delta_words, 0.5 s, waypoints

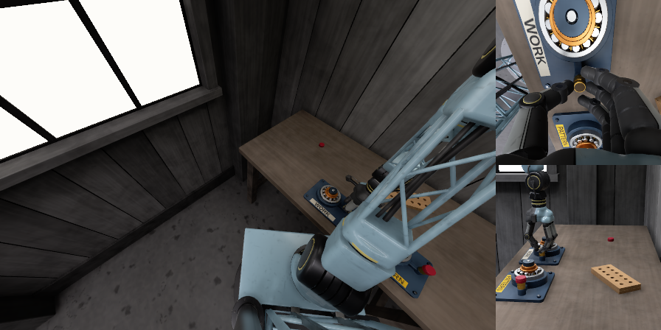R 491 756 300, 0 100 0, 86 0 52, 18, tips 0 -19 176, 30 12 176, 0 22 179, -30 10 175. Base. Camera 1689, 0 81 58, 100 0 0

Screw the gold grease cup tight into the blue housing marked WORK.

R away 2 cw 65 close 15t500507497i500500500m500490497r500501501 B500500500
